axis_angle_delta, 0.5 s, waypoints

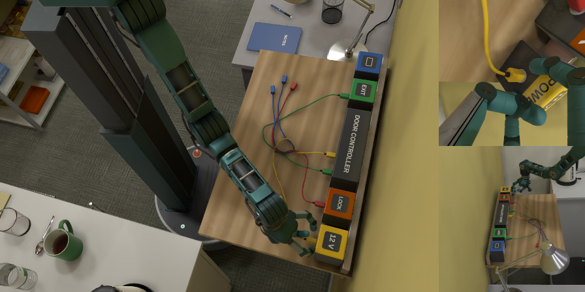R 485 -350 54, 62 -3 -79, 78 -4 62, 48, tips 0 29 107, 29 17 152, -30 17 153. Base. Camera 467 -626 1207, -21 41 -89, 98 15 -16

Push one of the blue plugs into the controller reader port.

position: -3.1 6.7 3.6; rotation: -0.05 -0.12 0.99 13.9; gripper: 4.8; thumb: 0.0 0.0 0.0; index: 0.1 0.0 0.0; middle: 0.1 0.0 -0.1
base: 0.0 0.0 0.0
